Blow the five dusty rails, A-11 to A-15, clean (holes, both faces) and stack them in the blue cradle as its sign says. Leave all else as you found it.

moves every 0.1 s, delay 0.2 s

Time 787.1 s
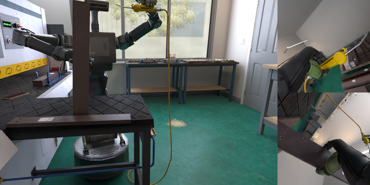C515 R431522472535501406593510535071t514505625i522591626m505591626r490543556l478541551e325492534 L515451520519580443478560577021t515474625i521438626m504438624r488439621l473440609e534459628

R504507492
R505507491
R506507492
R505507493
R503507495t506533496i501486500m501484498
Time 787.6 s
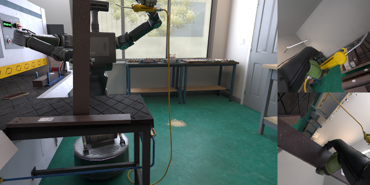C515 R433522467535501406593510535071t514504625i522591626m505591626r490543556l478541551e328493532 L515451520519580443478560577021t515474625i521438626m504438624r488439621l473440609e534459628

R502507497
hold
hold
L500499494501500499500
L502501487
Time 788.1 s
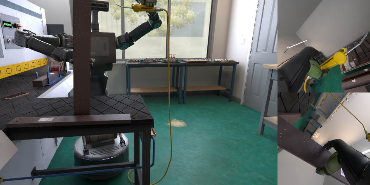C515 R434522465535501406593510535071t514504625i522591626m505590626r490543556l478541551e330494532 L514451520519580443478560577021t515474625i521438626m504438624r488439621l473440609e534459628

L503503477502501498500
L504504471502501496500
L503505476502501496500
L501506486502500497500
L498505495502500497500
